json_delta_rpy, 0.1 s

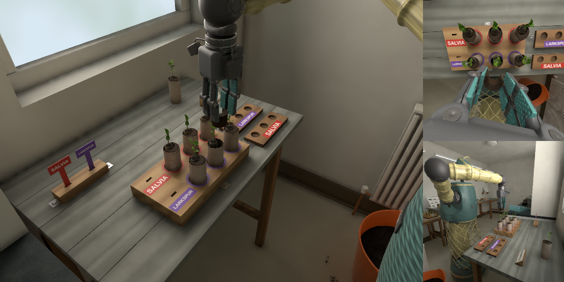R 611 -36 1082, 0 0 -100, -28 -96 0, 37. Camera 258 434 1451, 49 -61 -62, -78 -62 0

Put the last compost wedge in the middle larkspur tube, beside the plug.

{"arm": {"position": {"x": -1.0, "y": -2.6, "z": -9.7}, "rotation": {"roll": 0.1, "pitch": -0.1, "yaw": 4.1}, "grip": 0.32}}
